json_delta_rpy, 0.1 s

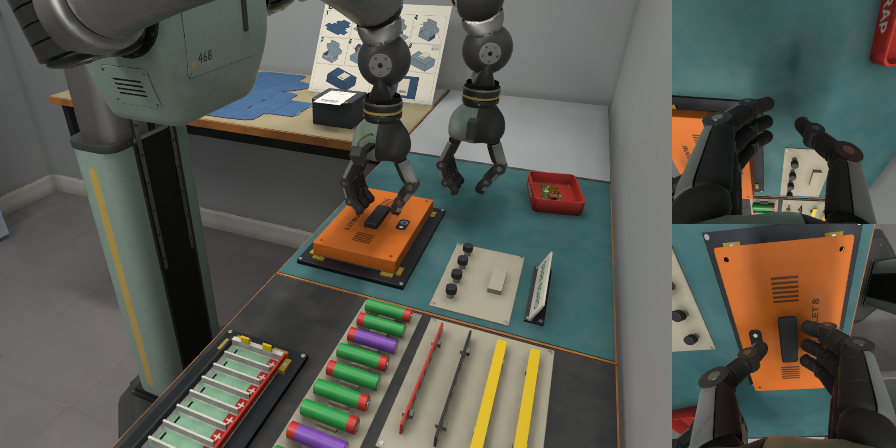R 421 -8 71, 1 0 -100, -100 0 -1, 38, tips 0 -28 145, 23 28 146, 0 28 146, -23 26 146. L 541 128 70, 0 0 -100, 100 -1 0, 25, tips 0 22 145, 23 -20 147, 0 -21 147, -23 -20 147. Base. Camera 669 -722 467, -36 79 -50, 91 41 -1

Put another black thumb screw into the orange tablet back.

{"right": {"position": {"x": 15.8, "y": -11.2, "z": 0.4}, "grip": 0.24, "thumb": {"thumb_x": 0.0, "thumb_y": 2.0, "thumb_z": 0.0}, "index": {"index_x": 0.0, "index_y": -3.5, "index_z": 0.0}, "middle": {"middle_x": 0.0, "middle_y": -3.5, "middle_z": 0.0}, "ring": {"ring_x": 0.0, "ring_y": -3.0, "ring_z": 0.0}}, "left": {"position": {"x": 4.8, "y": -16.0, "z": -1.9}}}
